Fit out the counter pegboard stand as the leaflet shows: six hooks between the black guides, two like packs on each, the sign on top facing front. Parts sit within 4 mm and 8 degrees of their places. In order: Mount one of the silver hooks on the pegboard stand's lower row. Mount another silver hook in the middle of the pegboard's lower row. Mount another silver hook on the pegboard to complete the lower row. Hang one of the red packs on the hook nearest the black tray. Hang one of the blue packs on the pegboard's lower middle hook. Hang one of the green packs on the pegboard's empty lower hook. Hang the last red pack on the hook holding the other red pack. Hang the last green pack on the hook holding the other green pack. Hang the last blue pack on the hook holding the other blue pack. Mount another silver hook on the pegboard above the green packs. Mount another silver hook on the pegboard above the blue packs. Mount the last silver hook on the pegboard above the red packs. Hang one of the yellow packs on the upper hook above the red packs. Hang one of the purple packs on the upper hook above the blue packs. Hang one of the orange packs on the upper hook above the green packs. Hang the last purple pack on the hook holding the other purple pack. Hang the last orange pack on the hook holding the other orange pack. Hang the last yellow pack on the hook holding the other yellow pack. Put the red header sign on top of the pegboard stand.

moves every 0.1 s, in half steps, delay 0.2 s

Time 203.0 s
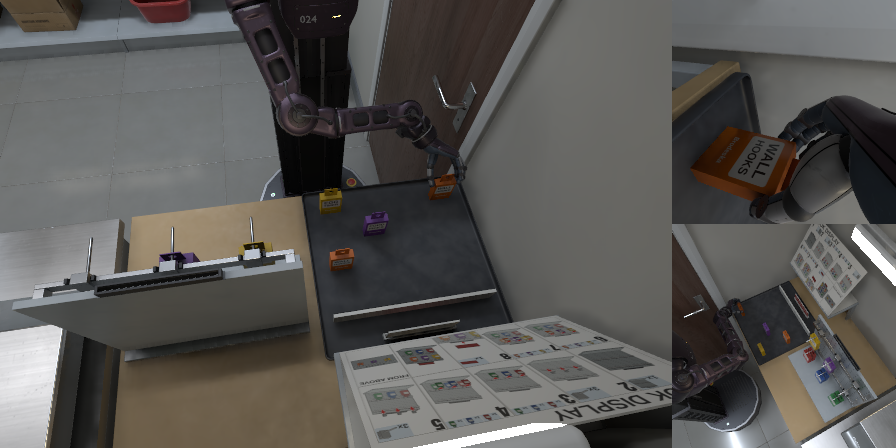C563 R577706387512568428599500517052t513507605i517571605m503571605r489567603l477567592e484665403

Rt501521497i500487499m500490499r500498500l500498500
hold
hold
R500478502m500491498
R500454502
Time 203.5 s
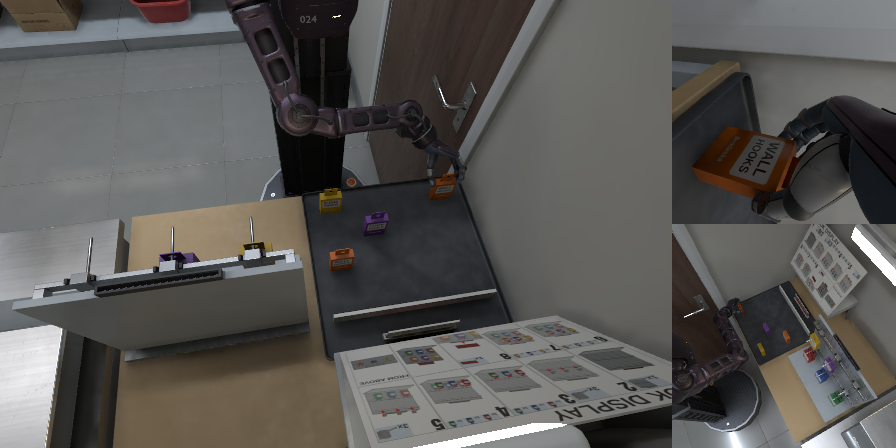C563 R577706387512568428599500517048t513510605i518571605m503571606r489564603l477566591e484665403

R500422502
R498402500
R492388497e502458459
R478394491e494444446
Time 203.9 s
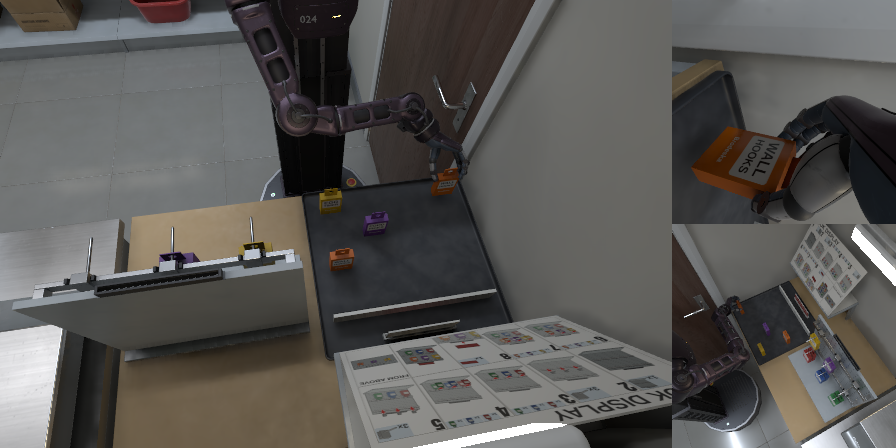C563 R577698387512568428599500517048t513510605i518570605m503570605r489564603l477565591e484663401

R448420477e464446436
R418450463e429464442
R394476455e400482452
R386486452
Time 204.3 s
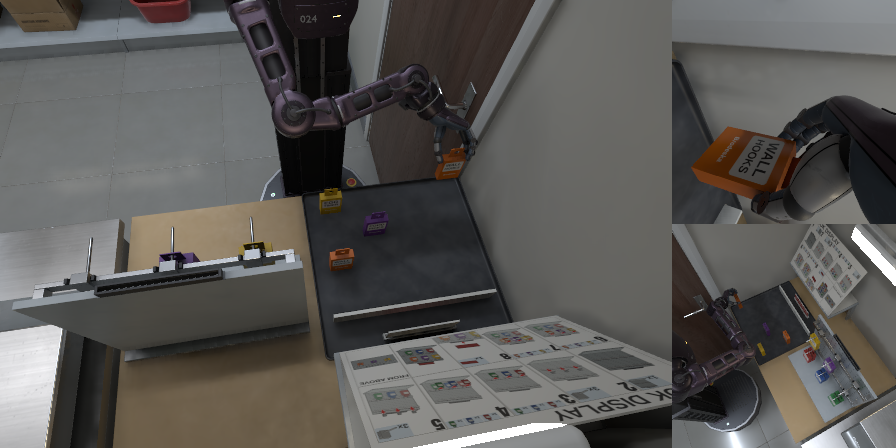C563 R573678385513568428599499517048t513510605i518570605m503570605r489564603l477565591e482654391

R386492452
R388494452
R388494452
R388494452
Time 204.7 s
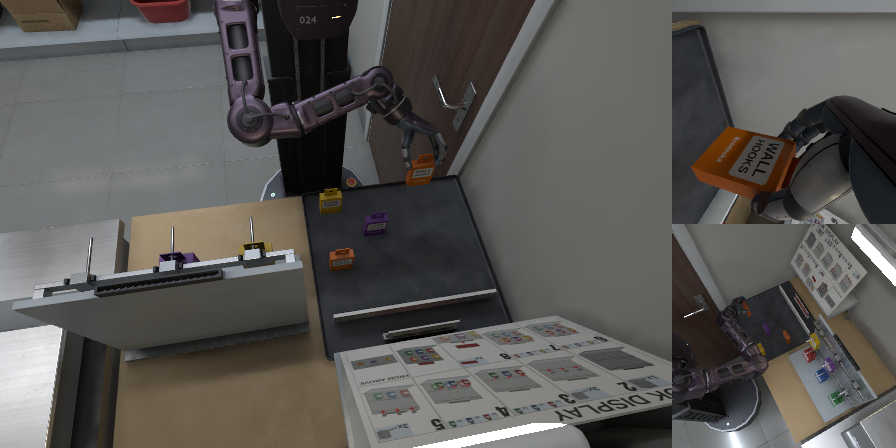C563 R549674375513568428599499517048t513510605i518570605m503570605r489564603l477565591e454650382

R388494452
R388492452
R388492452
R390492453
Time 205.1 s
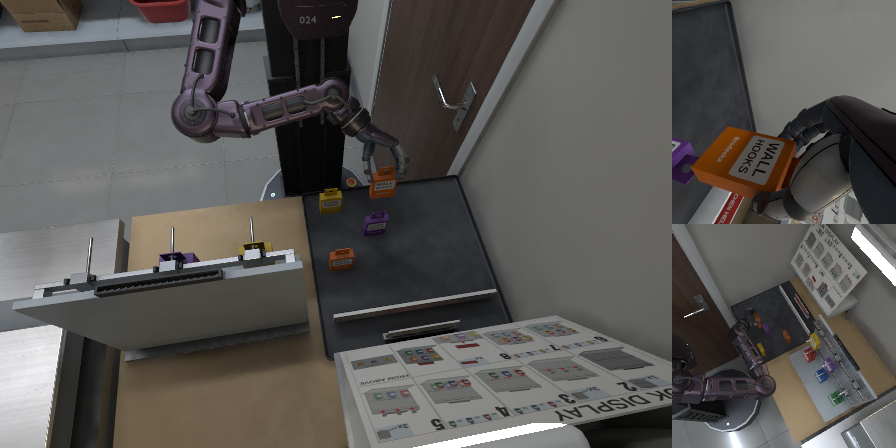C563 R526672365513568428599499517048t513510605i518570605m503570605r489564603l477565591e429644384

R390492453
R390490453
R388488456
R389484458
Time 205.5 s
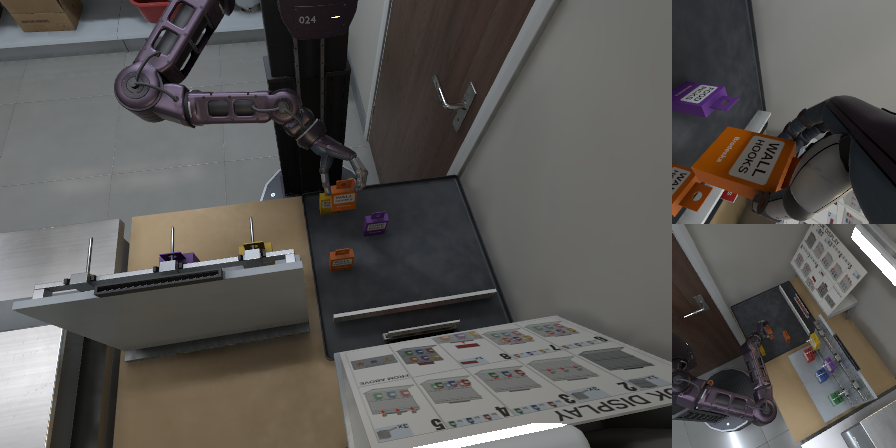C563 R504671356513568428599499517048t513510605i518570605m503570605r489564603l477565591e408633392

R391480459500502502500
R389476460
R389472462
R390470464
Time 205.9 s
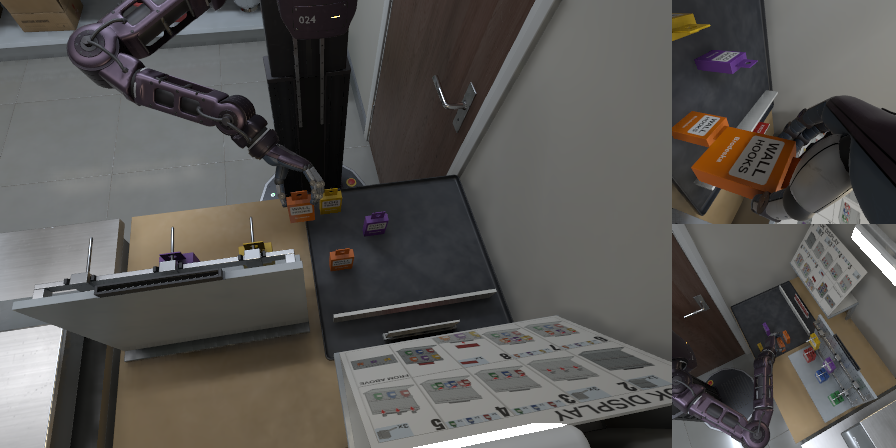C563 R481667347512568428599500516048t513510605i518570605m503570605r489564603l477565591e394621402

R388468464
R388468464
R392470465
R392470465t500521496i499488499
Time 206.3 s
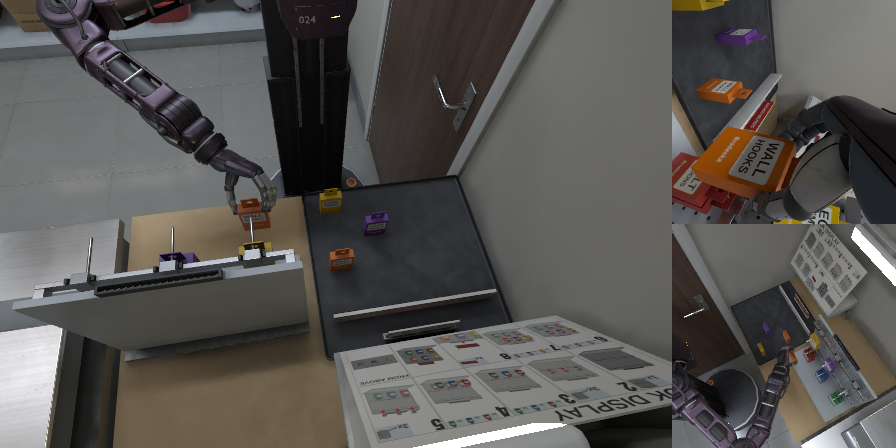C563 R459662340511568428599500516048t513510605i518570605m503570605r489564603l477565591e386613413

R392468463
R392468463
R392468463
R392468465
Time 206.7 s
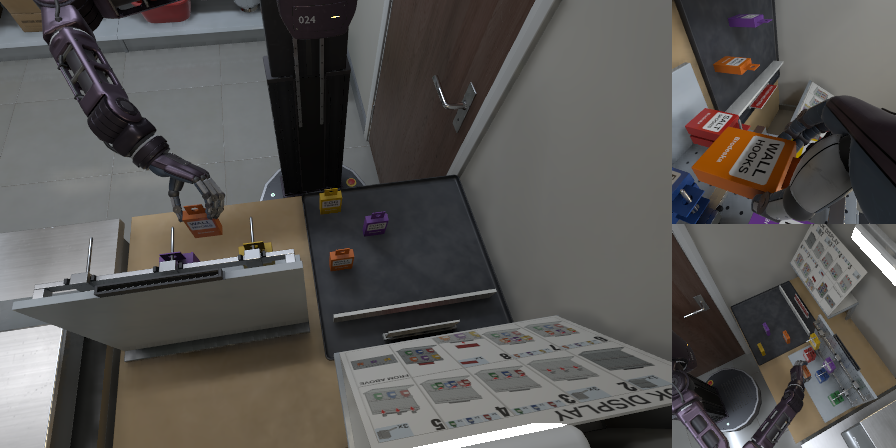C563 R436656333512568428599500516048t512510605i517570605m503570605r489564603l477565591e384612418

R394470465
R404474464
R428482464e515494463
R457490468e519494463
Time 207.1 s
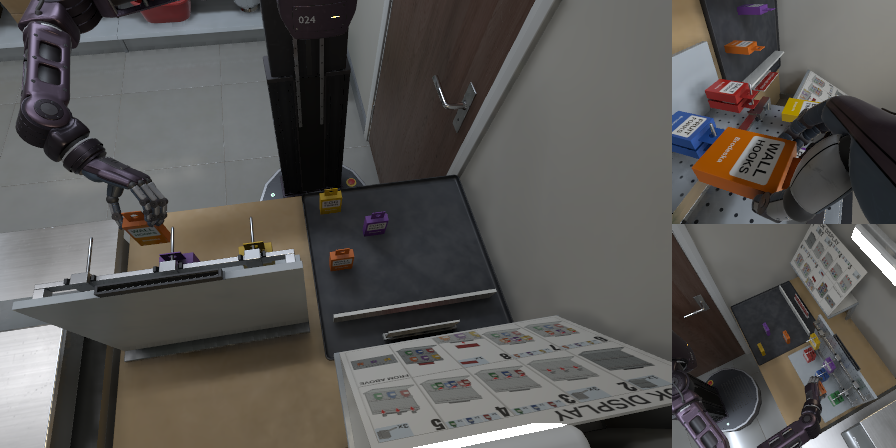C563 R415650326512568428599500516048t512510604i517570605m503570605r489564603l477565591e385612416

R483496478e515498476
R497500492
hold
hold
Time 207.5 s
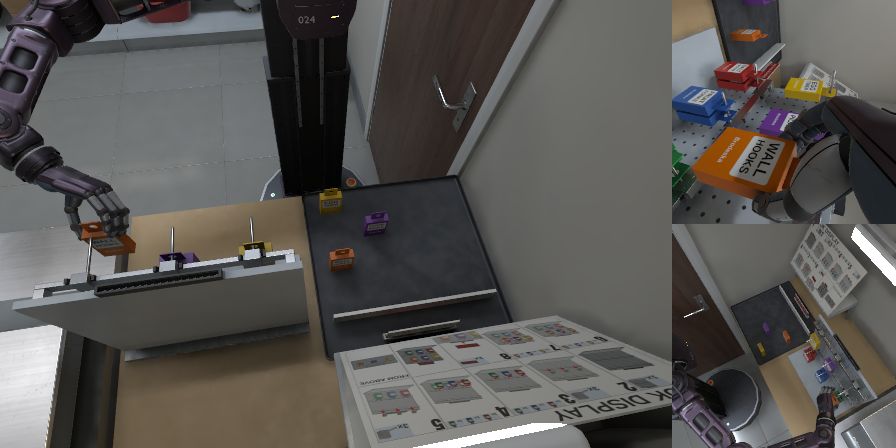C563 R406648320512568428599500516048t512510604i517570605m503570605r489564603l477565591e388612411

R503498493500498502500
R506498483
R508500475500498502500
R508500473
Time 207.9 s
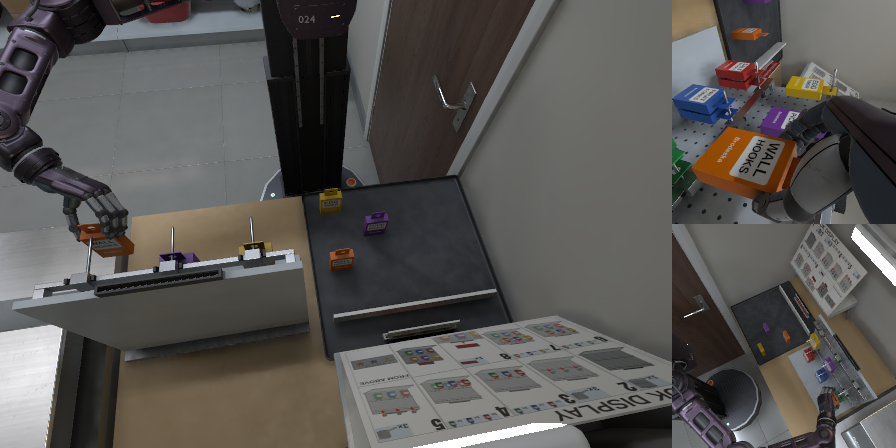C563 R406648319512568428599500517048t512510604i517570605m503570605r489564603l477565591e389612409

R508500469
R509500462
R510500458
R510502458
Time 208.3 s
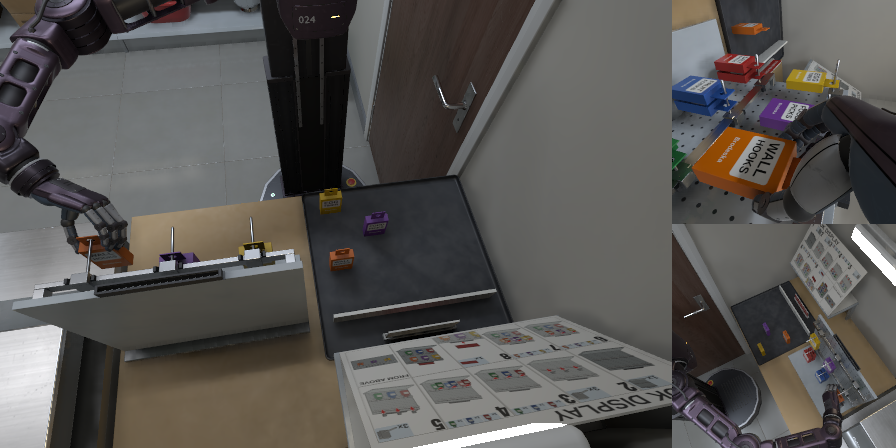C563 R407648313512568428598501518048t512510604i517570605m503570605r489564603l477565591e394613401

R509502464500500502500
R508504475
R506502487
hold
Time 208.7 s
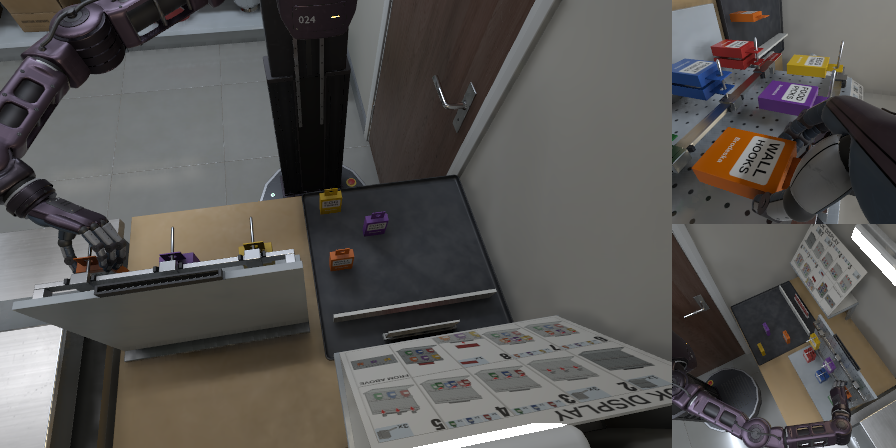C563 R408649305512569429598501518048t512510604i517570605m503570605r489564603l477565591e403613391

hold
hold
hold
hold
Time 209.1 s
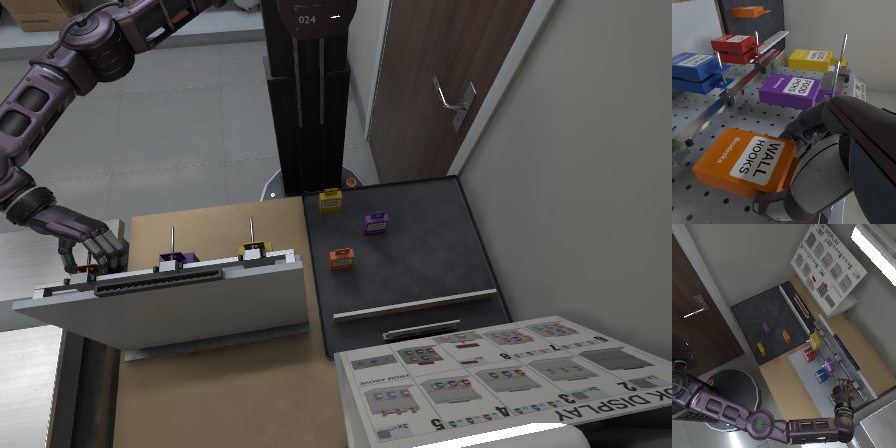C563 R409650303512569428598501518048t512510604i517570605m503570605r489564603l477565591e405614390

R505496505
hold
hold
hold
Rt500516498i500491499m501494499
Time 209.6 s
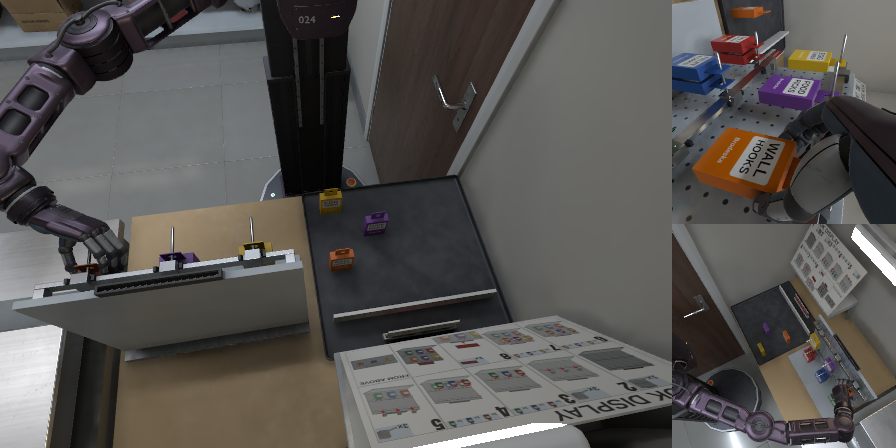C563 R409649304512569428598501518048t512510604i517570605m503570605r489564603l477565591e404613390

Rt500505500i500497500m500498500
Rt500499500i500501500m500501500r500501500l500501500
Rt500497500i500503500m500503500r500504500l500504500
Rt500496500i500505500m500505500r500506500l500505500
Rt500492500i500508500m500507500r500513500l500511499
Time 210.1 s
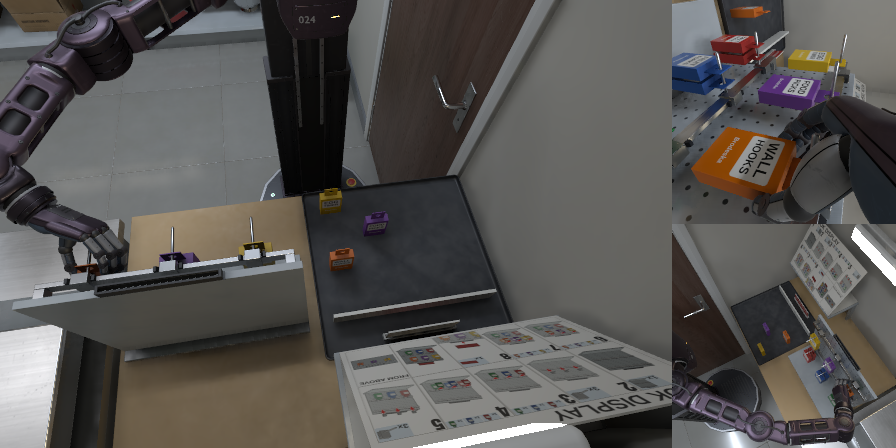C563 R409649304512569428598501518052t512508605i517572605m503572606r489564603l477566591e404613390

Rt500494500i500504500m500503500l500508499
Rt501497500i500501500r500507499l500505500
Ri500498500
hold
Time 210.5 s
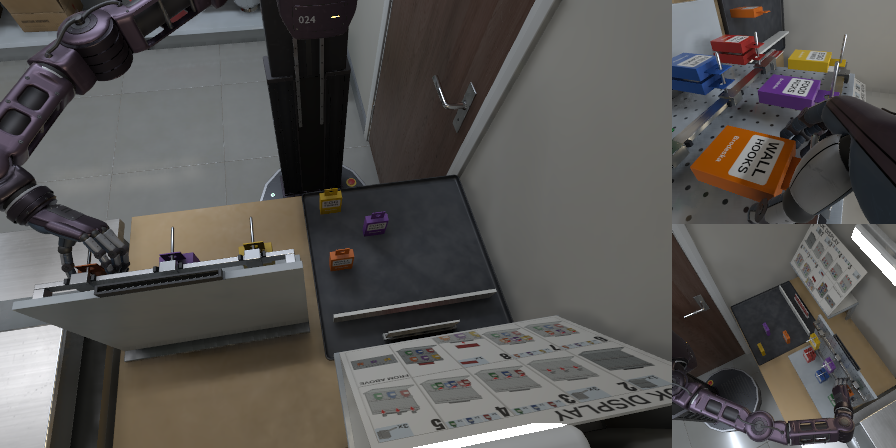C563 R409649304512569428598501518064t512501605i517578605m503577606r489577603l477576591e404613390

Rt500501500l500501500
hold
hold
R499488520
R495476537
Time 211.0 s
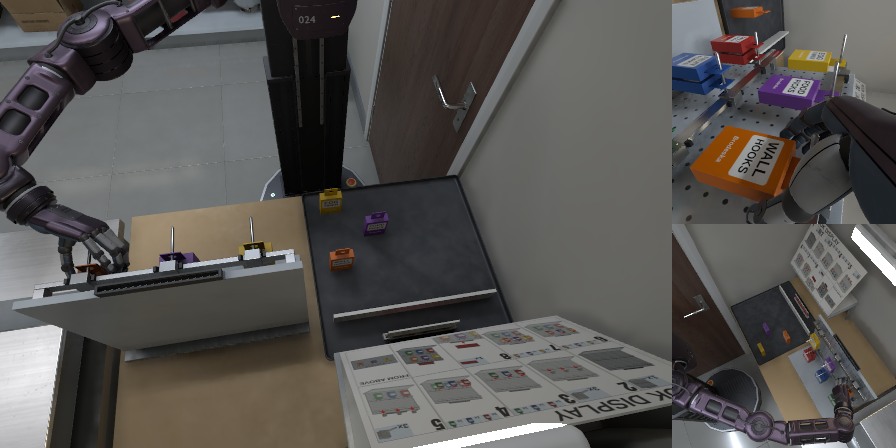C563 R409649304512569428598501518062t513502605i517577605m503577606r489577602l477577591e404613390

R490464558
R492462572
R498466581
R510474583502500498500
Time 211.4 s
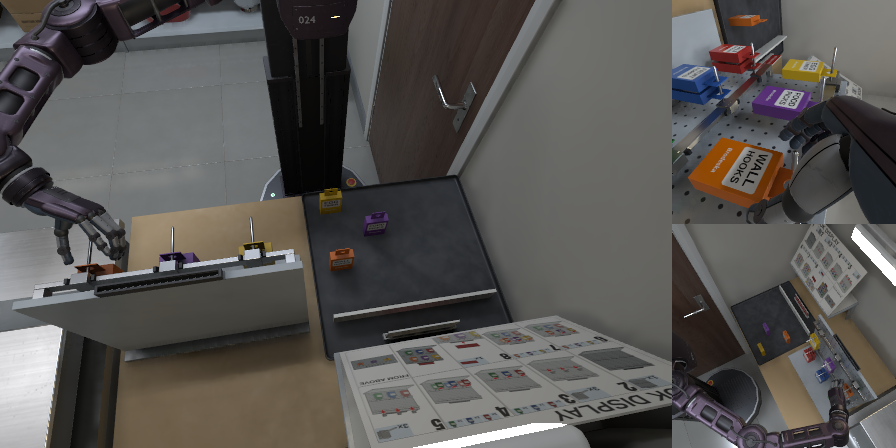C563 R407644313512569428598502517062t513502605i517577605m503577606r489577602l477577591e393611403

R541494571
R573516554504500499500
R597530538
R608536533
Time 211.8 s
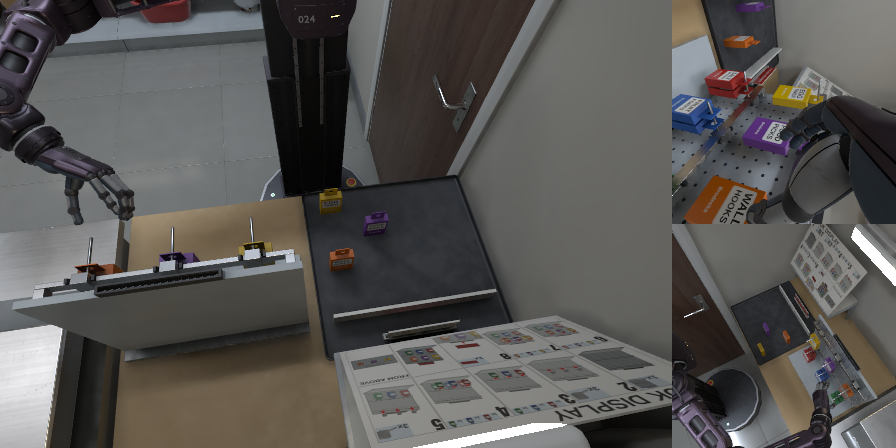C563 R414642327511569429599501517062t513502605i517577605m503577606r489577602l477577591e384610417

R612538532502498500500
R610538534
R610536534502500500500
R610536534
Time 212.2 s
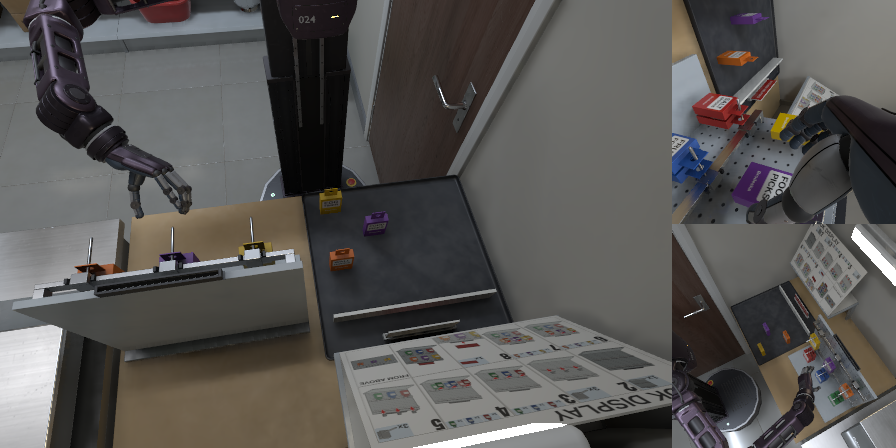C563 R435650333511570430599501517062t513502605i517577605m503577606r489577602l477577591e384611419

R610536532502500498500e513500468
R610536532e520500459
R612536534502498500500e527500450
R610536534
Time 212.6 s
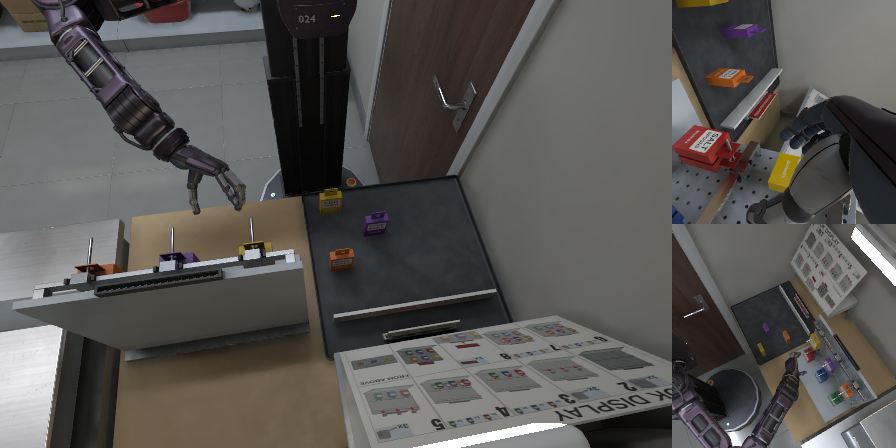C563 R456657339511571431599501517062t513502605i517577605m503577606r489577602l477577591e387612413

R610536534502500500500
R610536534504502499500
R610538534
R610538534
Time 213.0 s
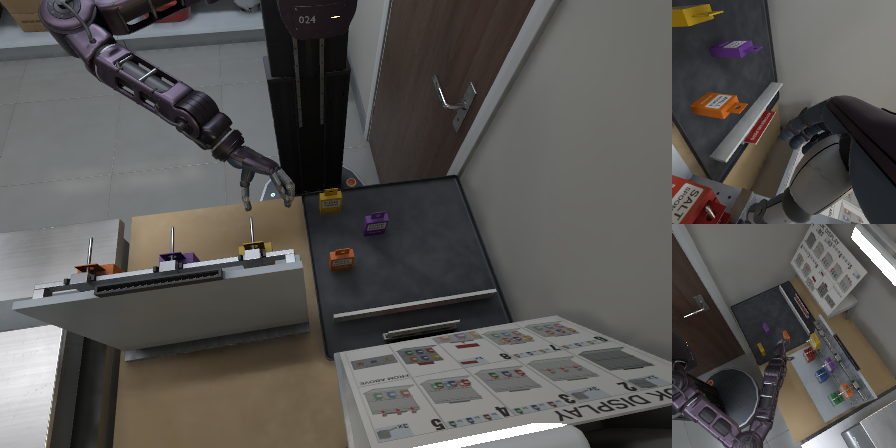C563 R477665345511572432599501517062t513502605i517577605m503577606r489577602l477577591e394616401

R610536532
R610536532502500500500
R608536533
R608536535
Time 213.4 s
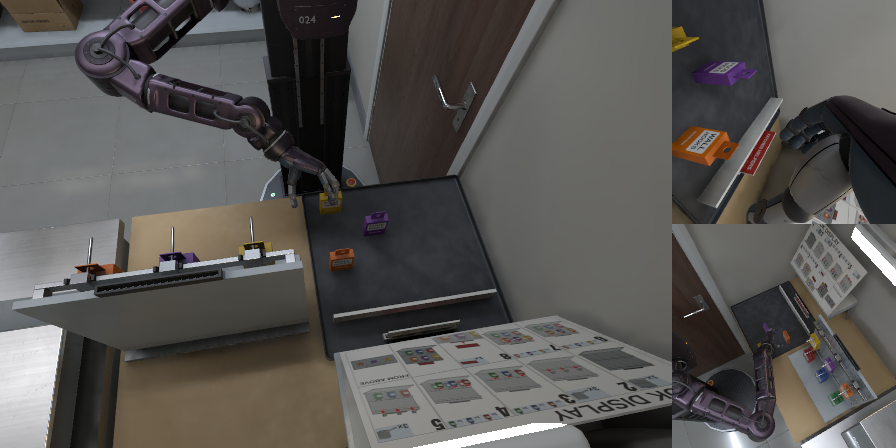C563 R496671351511573433599501516062t513502605i517577605m503577606r489577602l477577591e404625392

R608536535500500500500
R606538535
R595548531502500500500
R580556525
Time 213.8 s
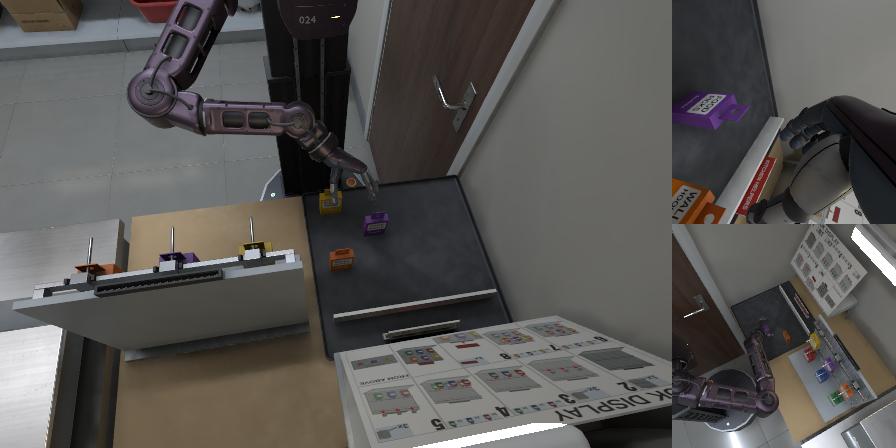C563 R520680358511574434599500516062t513502605i517577605m503577606r489577602l477577591e427640383

R551554517
R524546511
R505528505
hold
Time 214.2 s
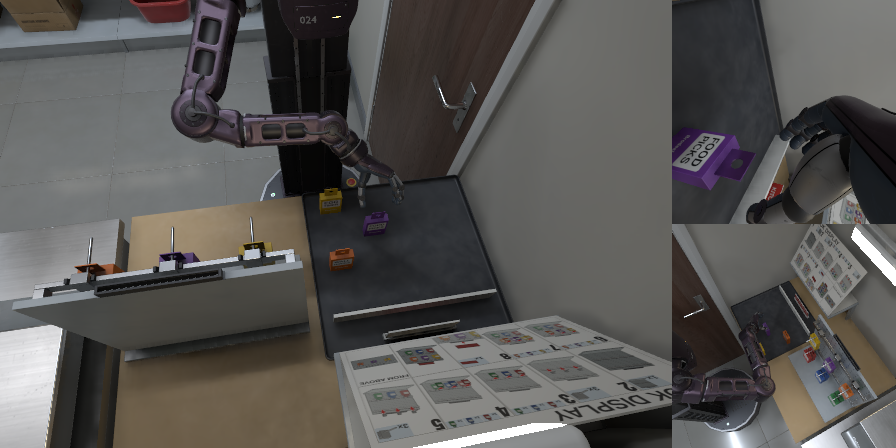C563 R532690361510575434599500516062t513502605i517577605m503577606r489577602l477577591e438649384

hold
hold
hold
hold
hold
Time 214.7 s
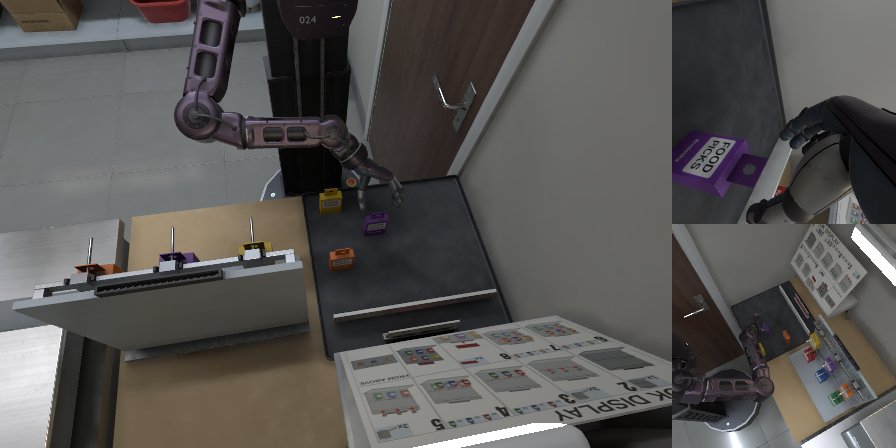C563 R531692361511575434599500516062t513502605i517577605m503577606r489577602l477577591e438650385

R502500500
hold
R502500500
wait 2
R500516500e500502502
R502534498e501512508
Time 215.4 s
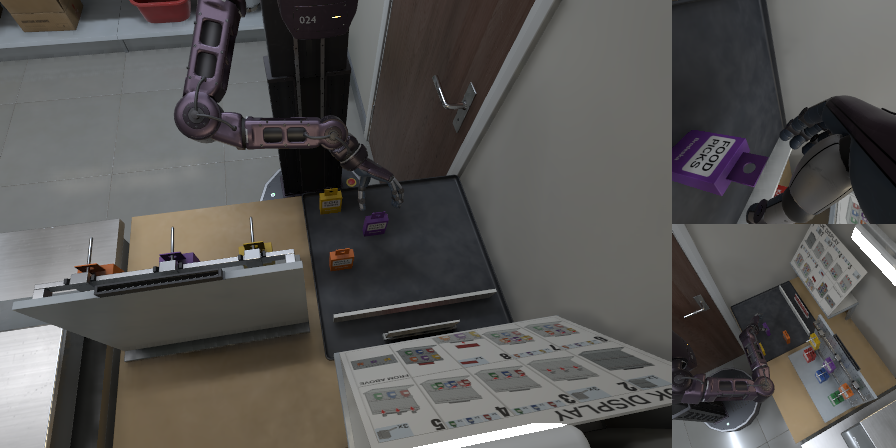C563 R531692361511575434599500516062t513502605i517577605m503577606r489577602l477577591e438650385

R501548496e504520514
R503552495e506524515
R503548495e506522513
R504538497e506518511
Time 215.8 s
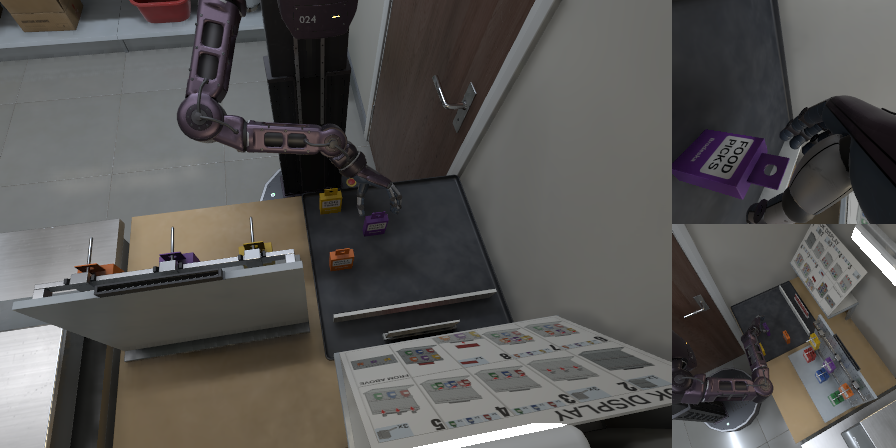C563 R531700360511575434599500516062t513502605i517577605m503577606r489577602l477577591e439653387

R502522498e503510508
Re501504504
hold
Rt500505500i500495500m500495500r500494500l500496501
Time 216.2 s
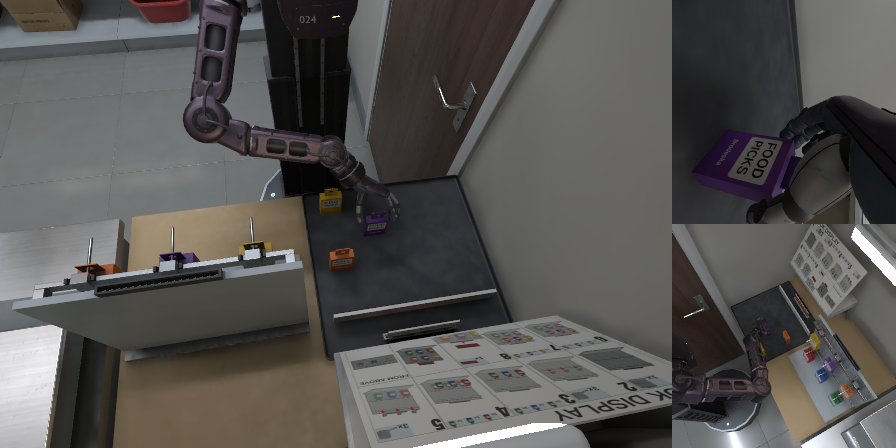C563 R531705359511575434599500516062t513502605i517577605m503577606r489577602l477577591e440656388

Rt500510500i500490500l500495501
Rt500504500i500496500m500495500l500495500
Rt500504500i500496500m500495500r500495500l499498499
Rt500499500i501500500m500500499r500495500l499498499
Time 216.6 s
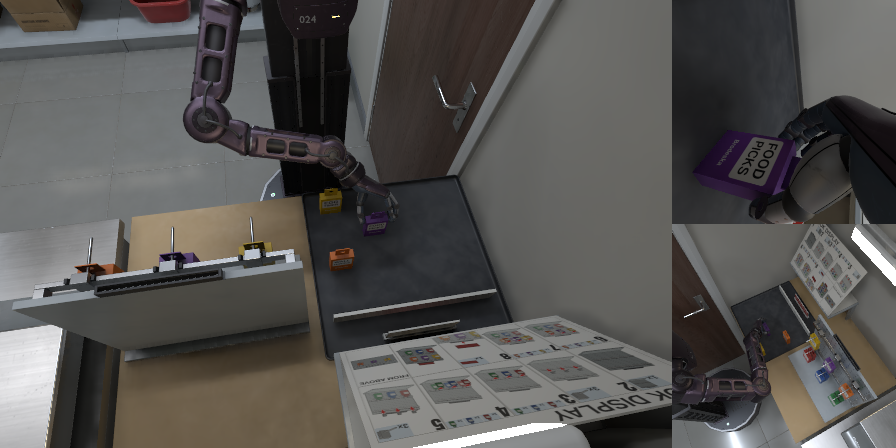C563 R531705359511575434599500516052t513507605i517571606m503572606r489572602l478570593e440656388

Rt500508500i500496500m500499500
Rt501517498i500492499m500497499
Rt501523497i499489499m500494499
Rt501520497
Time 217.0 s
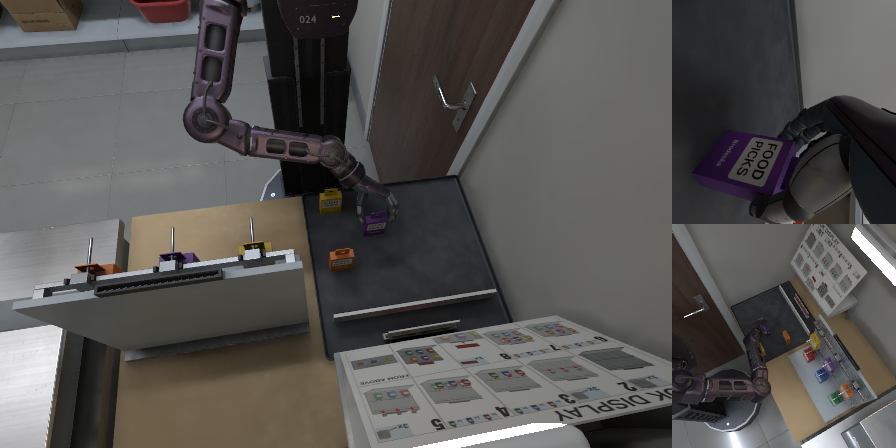C563 R531705359511575434599500516050t513509605i518571605m503572605r489567602l477568592e440656388

Rt501521497i500486499m500491499r500497500l500498500
hold
hold
R502480502
R502458502
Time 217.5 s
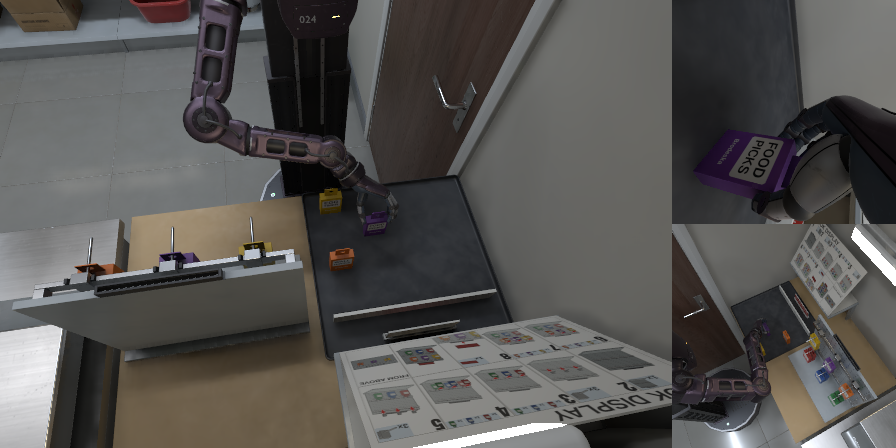C563 R531705359511575434599500516048t513510605i518571605m503571605r489565602l477566592e440656388

R502428502
R500408502
R496394501e489440465
R487392496e483434468
